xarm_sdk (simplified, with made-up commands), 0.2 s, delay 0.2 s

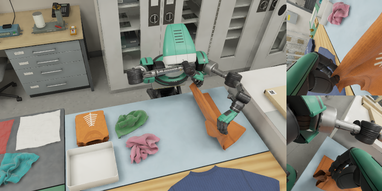R 312 104 959, -11 0 -99, -5 100 0, 0, tips 14 50 120, 22 56 125, 3 57 125, -12 52 122, -28 54 109. L 734 129 956, 42 2 -91, -6 100 0, 0, tips 19 -47 121, 25 -60 126, 3 -54 124, -12 -51 122, -27 -53 109. Base. Camera 1444 -477 2077, -69 13 -71, 19 98 -1
right.set_servo_cartesian([311.7, 104.1, 958.9, 179.8, -6.1, -177.0])
right.set_gripper_position(0)
right.move_thumb(14.2, 49.8, 120.2)
right.move_index(21.5, 56.1, 125.3)
right.move_middle(3.3, 56.9, 124.6)
right.move_ring(-12.4, 51.6, 121.9)
right.move_little(-27.6, 53.8, 109.3)
left.set_servo_cartesian([733.6, 128.8, 956.0, -180.0, 25.1, -176.6])
left.set_gripper_position(0)
left.move_thumb(18.6, -47.5, 121.3)
left.move_index(25.2, -59.7, 126.1)
left.move_middle(3.3, -53.9, 124.2)
left.move_ring(-12.2, -50.8, 121.7)
left.move_little(-27.3, -53.0, 109.2)
base.move(0.0, 0.0, 0.0)

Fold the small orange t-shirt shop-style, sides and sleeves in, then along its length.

right.set_servo_cartesian([313.3, 87.7, 941.0, 180.2, -6.3, -177.0])
right.move_thumb(19.4, 74.2, 105.7)
right.move_index(19.6, 36.2, 116.0)
right.move_middle(4.4, 47.0, 120.1)
right.move_ring(-12.5, 52.0, 121.9)
right.move_little(-27.5, 53.8, 109.3)
left.set_servo_cartesian([736.0, 112.3, 938.3, -179.8, 24.4, -176.4])
left.move_thumb(19.7, -75.2, 104.4)
left.move_index(19.5, -36.3, 115.7)
left.move_middle(4.4, -45.7, 119.8)
left.move_ring(-12.2, -50.7, 121.7)
left.move_little(-27.3, -52.9, 109.2)
